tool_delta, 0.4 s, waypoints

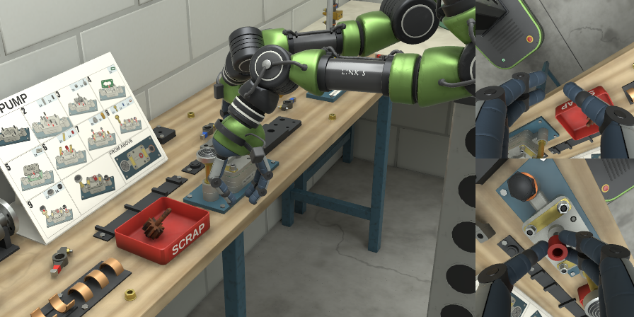R -27 663 1373, 0 100 0, 48 0 -88, 12, tips 0 -14 145, 12 13 146, -12 15 147. L -14 607 1013, 1 100 0, -95 1 -32, 20, tips 0 19 146, 12 -18 147, -12 -18 147. Base. Camera 1578, -2 47 88, 100 3 0

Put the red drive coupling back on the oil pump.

R500500523500500500488t500510496i500494498m500490496 L500500500500500500501t500500500i500499500m500500500 B500500500
